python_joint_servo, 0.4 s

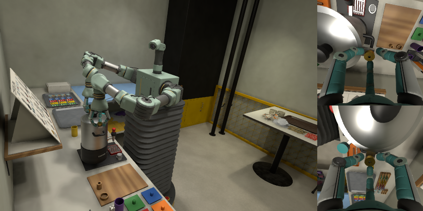R joints 111 27 -104 106 -104 96 -107, 469 -94 1060, 2 1 -100, 90 -44 1, 35, tips 0 -25 147, 22 13 146, -22 12 147. L joints 90 27 -76 98 -134 132 149, 491 107 1059, -4 -1 -100, -57 82 2, 34, tips 0 25 147, 22 -12 147, -22 -13 146. Torso joints 398. Base. Camera 909 1035 1573, -63 -69 -35, -77 63 12
right.servo_j([1.929, 0.469, -1.816, 1.848, -1.813, 1.674, -1.869])
right.gripper.move(0.035)
right.move_thumb(0.000, -0.025, 0.147)
right.move_index(0.022, 0.013, 0.146)
right.move_middle(-0.022, 0.012, 0.147)
left.servo_j([1.570, 0.464, -1.322, 1.709, -2.343, 2.298, 2.595])
left.gripper.move(0.034)
left.move_thumb(0.000, 0.025, 0.147)
left.move_index(0.022, -0.012, 0.147)
left.move_middle(-0.022, -0.013, 0.146)
torso.move(0.398)
base.move(0.000, 0.000, 0.000)

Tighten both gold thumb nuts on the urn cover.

right.servo_j([1.928, 0.470, -1.815, 1.847, -1.813, 1.676, -1.859])
right.gripper.move(0.021)
right.move_thumb(0.000, -0.019, 0.147)
right.move_index(0.014, 0.008, 0.146)
right.move_middle(-0.018, 0.010, 0.147)
left.servo_j([1.573, 0.464, -1.324, 1.708, -2.340, 2.297, 2.588])
left.gripper.move(0.022)
left.move_thumb(0.000, 0.019, 0.147)
left.move_index(0.017, -0.010, 0.147)
left.move_middle(-0.016, -0.009, 0.147)
